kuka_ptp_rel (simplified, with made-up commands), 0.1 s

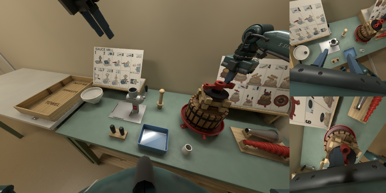R joints 109 53 -100 66 -81 99 84, 535 -414 306, 0 0 -100, -94 -33 0, 0. L joints 117 37 -73 82 -74 95 8, 502 136 522, 35 -35 -87, -71 -70 0, 60. Torso joints 366. Base. Head 0 40. Camera 115 0 564, 77 0 -64, 0 -100 0

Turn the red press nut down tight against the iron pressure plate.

R: PTP_REL {A1 0.70, A2 3.32, A3 0.51, A4 6.67, A5 0.24, A6 0.56, A7 3.53}
